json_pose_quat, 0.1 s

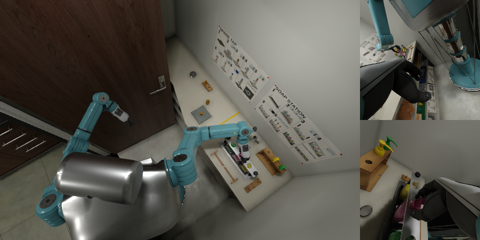R 48 -623 987, -4 0 -100, -99 10 4, 31, tips 15 24 125, 24 70 126, 7 70 126. L 431 4 1070, -2 -2 -100, 71 71 -3, 45, tips 16 -17 125, 24 -76 126, 6 -77 126. Base. Camera -44 -221 2169, 34 -8 -94, -28 -96 -2
{"right": {"position": [0.048, -0.623, 0.987], "rotation": [0.013, 0.671, -0.741, -0.015], "gripper": 0.031, "thumb": [0.015, 0.024, 0.125], "index": [0.024, 0.070, 0.126], "middle": [0.007, 0.070, 0.126]}, "left": {"position": [0.431, 0.004, 1.070], "rotation": [0.007, -0.383, -0.923, 0.016], "gripper": 0.045, "thumb": [0.016, -0.017, 0.125], "index": [0.024, -0.076, 0.126], "middle": [0.006, -0.077, 0.126]}, "base": [0.000, 0.000, 0.000]}

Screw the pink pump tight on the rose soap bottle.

{"right": {"gripper": 0.029, "thumb": [0.015, 0.026, 0.124], "index": [0.024, 0.068, 0.126], "middle": [0.007, 0.068, 0.125]}, "left": {"gripper": 0.044, "thumb": [0.015, -0.017, 0.125]}}
